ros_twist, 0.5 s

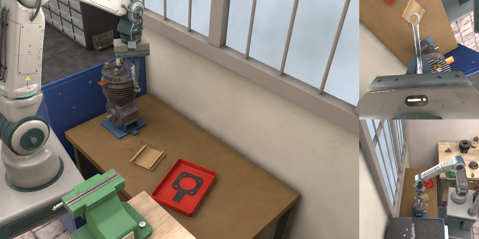R 462 117 277, 0 1 -100, -93 37 0, 13. Base. Camera -41 -881 943, 45 65 -61, 83 -56 2

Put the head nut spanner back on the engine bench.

twist: {linear: {x: 0.006, y: -0.046, z: 0.053}, angular: {x: 0.00, y: 0.00, z: -0.07}}
gripper: {position: 0.000}
cmd_vel: {linear: {x: 0.001, y: 0.000}, angular: {z: -0.006}}
